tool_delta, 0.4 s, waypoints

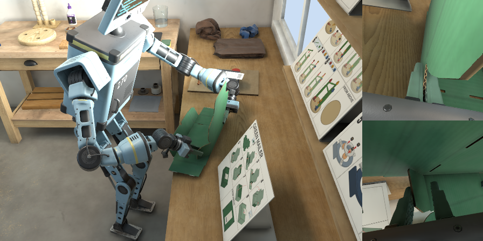R 37 1085 1272, 75 60 29, -34 -2 94, 26. L 170 1090 1508, -33 41 -85, -94 -3 35, 2. Base. Camera 1938, -2 58 81, 100 4 0

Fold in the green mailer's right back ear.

R498519504500503498518 L496500501500501500498 B500500500
